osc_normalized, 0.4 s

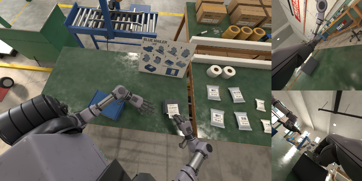R 470 -82 911, 25 81 -53, 16 51 85, 0, tips 15 42 123, 21 53 125, 5 54 124, -12 42 56, -27 39 52. L 348 131 896, 26 -42 -87, -16 87 -47, 28, tips 55 -104 75, 30 -140 101, 5 -153 101, -20 -144 98, -44 -122 86. Base. Camera 198 41 1696, 25 27 -93, 73 -68 0

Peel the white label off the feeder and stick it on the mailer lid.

[-0.063, -0.058, 0.222, 0.000, 0.000, 0.000, 1.00, 0.000, 0.000, 0.000, 0.000, 0.000, 0.000, 0.000, 0.000, 0.000, -0.001, 0.006, -0.005, -0.001, 0.006, -0.005, 0.000, 0.000, 0.000, 0.000, 0.000, 0.000, 0.43, 0.000, 0.000, 0.000, 0.000, 0.000, 0.000, 0.000, 0.000, 0.000, 0.000, 0.000, 0.000, 0.000, 0.000, 0.000, 0.000, 0.000, 0.000]
